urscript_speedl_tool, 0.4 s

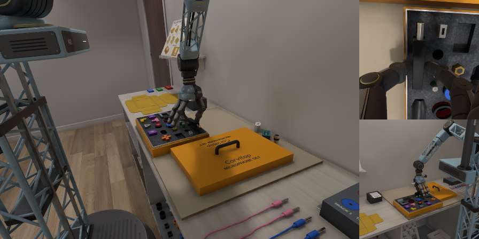R 31 392 921, 2 99 -11, -93 -2 -37, 19, tips 0 -23 176, 30 114 166, 0 19 178, -30 113 166. Base. Camera 1242, -3 39 92, 100 9 0

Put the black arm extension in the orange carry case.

speedl(in_tool([-0.004, 0.001, 0.023, -0.01, 0.08, 0.00]), a=5)
rq_move(221)
set_thumb([0.000, -0.008, 0.002])
set_index([0.000, 0.000, 0.000])
set_middle([0.000, 0.014, 0.004])
set_ring([0.000, 0.000, 0.000])
set_base([0.000, 0.000, 0.000])
